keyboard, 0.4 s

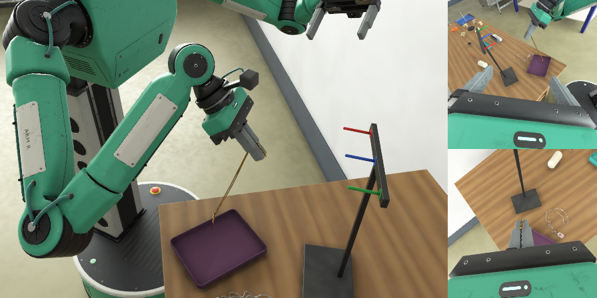R 63 510 573, 58 79 -21, -34 0 -94, 1. L 239 383 818, -43 50 -75, -72 30 62, 110. Camera 1621, 0 66 75, 100 0 0

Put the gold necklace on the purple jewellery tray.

R> a12 f8 w28 i3 e2 j9 x1
